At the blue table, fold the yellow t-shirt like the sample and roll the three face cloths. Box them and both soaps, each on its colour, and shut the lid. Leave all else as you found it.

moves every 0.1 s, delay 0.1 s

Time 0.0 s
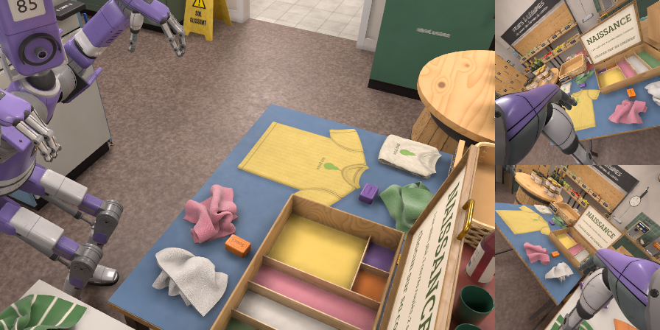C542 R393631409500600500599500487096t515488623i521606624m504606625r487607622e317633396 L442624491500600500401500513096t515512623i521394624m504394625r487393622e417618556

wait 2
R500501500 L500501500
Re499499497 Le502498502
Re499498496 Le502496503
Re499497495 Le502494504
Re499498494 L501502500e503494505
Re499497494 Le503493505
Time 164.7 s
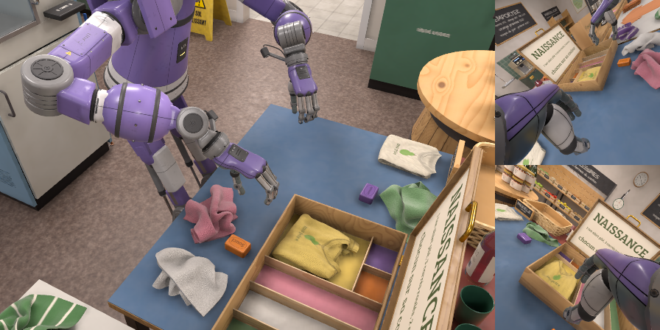C542 R501681431520598493592479468055t515512624i521582626m504582625r488583622e398617439 L531685512504599490470511595043t515482624i521425626m504424625r487424622e530657614

R473510507498499495500t500505500i500497500m500498500r500498500 L467514474502506501500
R473510508499500495500t501512498i500493499m500495499r500498500 L468513474502506500500t500499500m500501500
R473511509498501494500t500502500i500499500m500499500 L467513474501506500500
R474511510497501492500t500496500i501500500m500499500r500498500 L467513474500505500500i500501500r500501500
R474512511497501491500i500502500 L467514474501505500500
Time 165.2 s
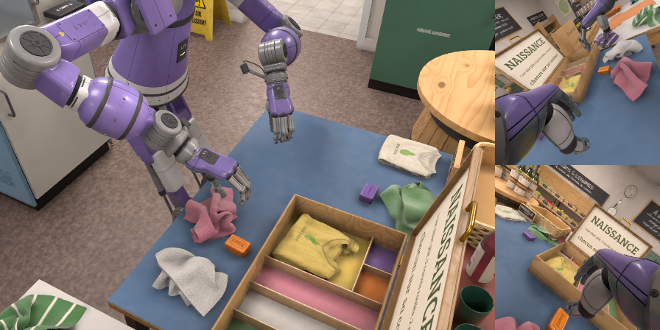C542 R487687435529595489590469469043t515520624i521577625m504579625r488580622e392603442 L515692498502600492479508598041t515481624i521425626m504425625r487424622e526663599

R473514512497501491500t500498500i500499500m500498500r500498500 L466513473501505500500t500499500
R474515512497501491500 L467513474501505500500e488506470
R475515512497501491500t500501500i500498500m500498500r500498500 L467514474501505500500i500501500r500501500
R474516512497501491500t500506500i500497500 L467514473501506500500m500501500
R473517512497501492500t500502500i500498500m500499500r500498500 L467514474501506501500t500499500
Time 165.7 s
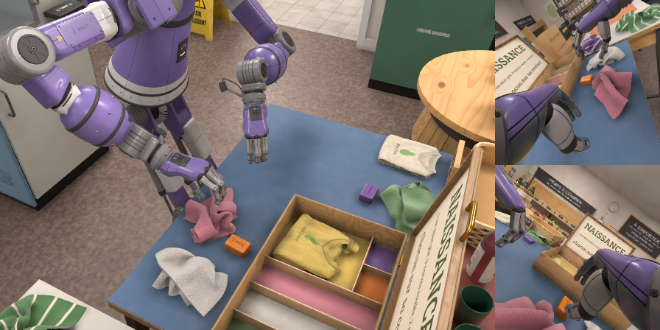C542 R474694440544588483583453470045t515517624i521576625m504576625r488577622e388604444 L498700484501600495488506599039t515480625i521427626m504426625r487426622e520667583

R474517512497500492500t500507500i500496500m500498500 L468513475500505501500
R476516512497500492500t500499500i500501500m500501500 L470512476500504500500
R480514511498501493500i500501500m500499500 L475510480500504500500
R485511508499501495500i500501500 L482507485500503500500e494495483
R492506504m500499500 L490505493e501494490
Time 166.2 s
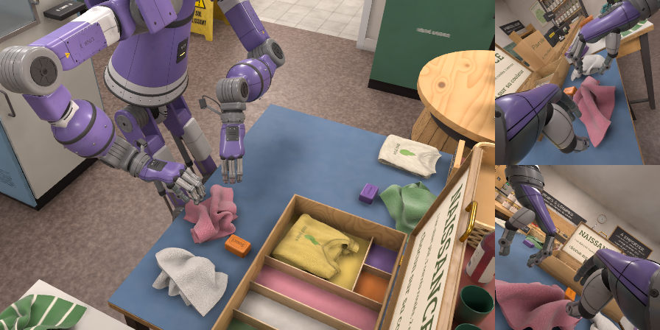C542 R462701446556580479575441471041t515519624i521575625m504575625r488576622e390611443 L483706472500600496497504600038t515480625i521427626m504426625r487426622e510670569

Le502496496
L500500500500500500500
R500500500
R500501500 L500501500m500501500r500501500
R500507499499500500500 L501506499e503497498
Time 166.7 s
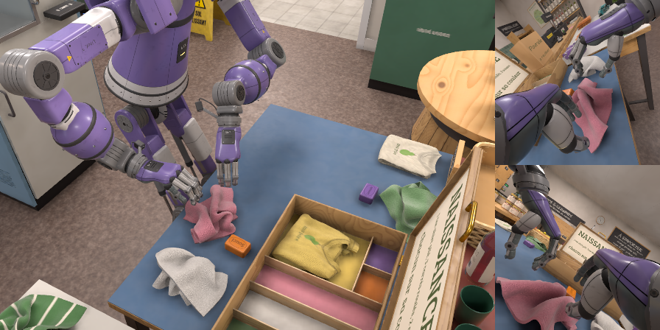C542 R461702446557580479574440471041t515519624i521575625m504575625r488576622e390613442 L481706471500600496498504600038t515480625i521427626m504426625r487426622e511668566

R501513499 L501512497501500500500t500499500i500501500e505494496
R501519500 L502518495e502496495
R501522499 L501520494501500500500e496500496
R500522499 L500521496
R500520500 L500519497501500500500
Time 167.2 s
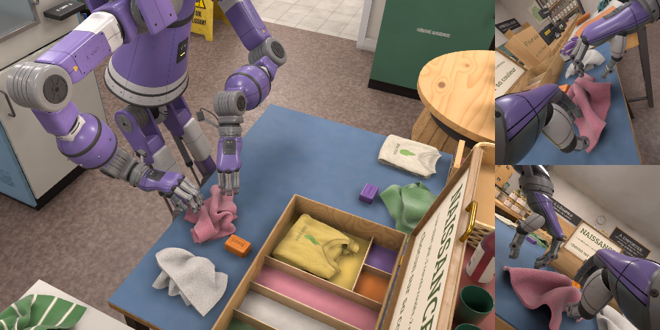C542 R461711446557579478574439472041t515519624i521575625m504575625r488576622e393621442 L482715469500600498498502600036t516479625i521428626m504427625r487427622e510667564

R500517501 L500517499
R501513500 L500513500
R500509500 L500509501
R500506500 L501506500
hold
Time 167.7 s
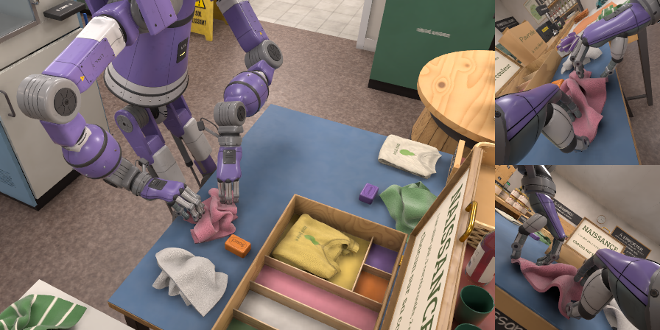C542 R461717446557579478574439472040t515519624i521575625m504575625r488576622e395627442 L482721468500600498498502600036t515479625i521428626m504427625r487427622e508668564

R500502500500500501500
Lt499500500
Rt500497501 Li500499500
Rt500496501 Lt499498500i500501500m500502500r500502500
Lt500490498i500505499r500507500
Rt500495501 Lt501481496i500511498m500505499
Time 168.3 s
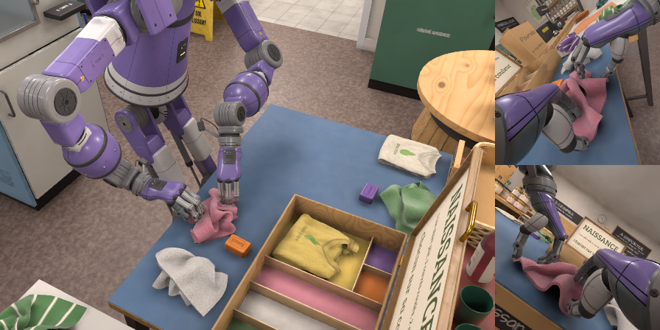C542 R461718446556580478575440472039t515521624i521575625m504575625r488576622e395627442 L482721468500600498497502600032t515477624i521429625m504429625r487430622e508668564

Lt502477493i499514497m500506498
Rt500494500 Lt501488497i500508499m500505499r500503500
Rt500494500 Lt500498500r500503500
Lt500505502i500499501m500500501r500501500
R500501499t500494501 Lt499509503i500496501r500499500
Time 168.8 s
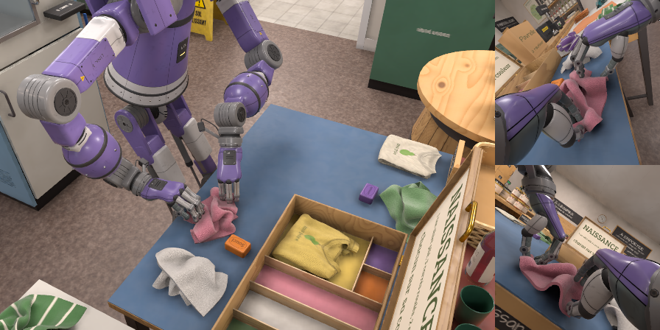C542 R461718446556580478575440472039t515520624i521575625m504575625r488576622e395627442 L482721468500600498497502600007t516460621i521440624m504435624r487436622e508668564

Rt500494501 Lt499512503i500494501m500499501r500497500
Rt500493501 L500501500t499508502i500496501m500500501r500499500
Lt500506502i500497501m500501501
Lt500498500i500500501m500499500r500505500
Lt501491498i500504499m500501499
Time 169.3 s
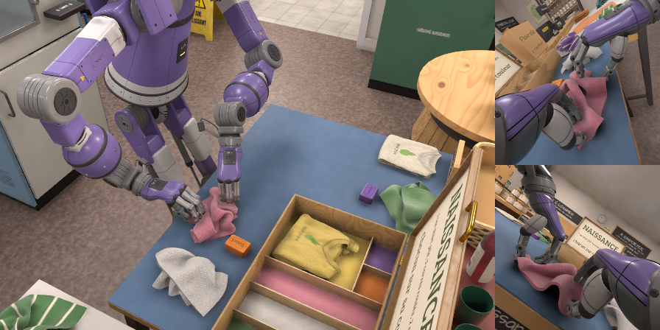C542 R461717446556580478575440472040t515520624i521575625m504575625r488576622e395627442 L482721468500600498497502600020t515470624i521435625m504435625r487434622e508668564

Rt500493500 Lt502484496i500508498m500503499
Lt503477491i500513495m500506498
Lt503476489i499514495m500508498r500501500
Rt499492501 Lt503475487i499515494m500508497r500502500
Lt503473485i499517493m500508497r500502500
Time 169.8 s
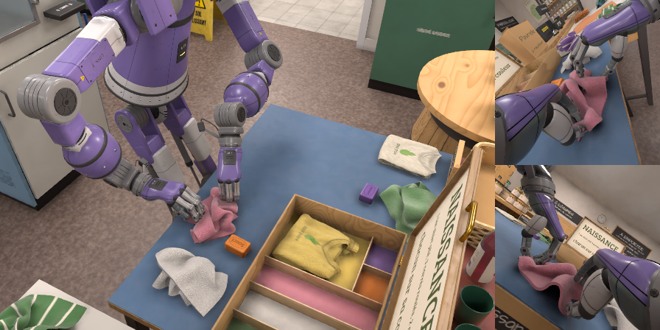C542 R461717446556580478575440472040t515519624i521575625m504575625r488576622e395627442 L482722469500600498497502600002t516457621i520441624m504440623r487439622e508668564

L500501500t504472484i499520492m501508497r500503500
Lt504471483m501509497
Lt505470482i501522491r500502500
Lt506469482m500509497
Li504523491r500501500
Lt507468481m501509496r500502500
